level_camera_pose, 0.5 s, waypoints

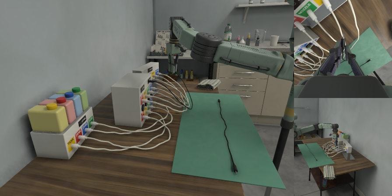R 142 276 1122, -4 100 9, 85 -1 52, 11. Base. Camera 1229, -1 37 93, 100 4 0
R535569531496600509585499552011 B500500500

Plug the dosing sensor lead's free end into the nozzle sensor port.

R521566529493600507561499579000
